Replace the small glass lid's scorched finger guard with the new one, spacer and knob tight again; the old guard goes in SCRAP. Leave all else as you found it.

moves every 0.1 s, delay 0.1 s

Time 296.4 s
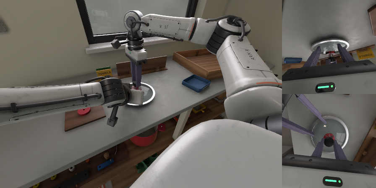C539 R494577369500600500438500578038e563519342 L490587352514569571402500520070e428519256

R499501501500445500500
R499501501500445500500
R499501501500444500500
R499501501500444500500
R500501501500444500500e500500500
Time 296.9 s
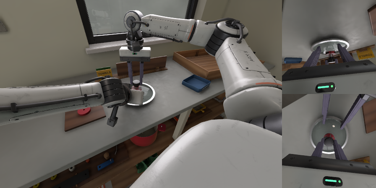C539 R494577369500600500401500486038e563520343 L490587352514569571402500520070e428519256

R500501501500444500500
R500501501500445500500
R500501501500449500500
R500501501500468500500
hold
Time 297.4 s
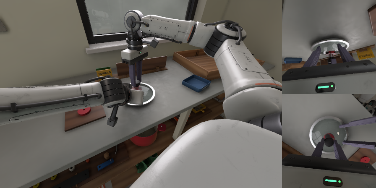C539 R494577369500600500447500415038e563521343 L491587352514569571402500520070e428519256

R500501501500498500500
hold
hold
R500501501500500500514
hold
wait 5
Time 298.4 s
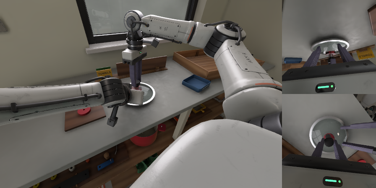C539 R494577369500600500451500413046e563521343 L491587352514569571402500520070e428519256

hold
R499501501500504500500
R499501501500523500500
R500501501500544500500e500495499
R500501501499553500500
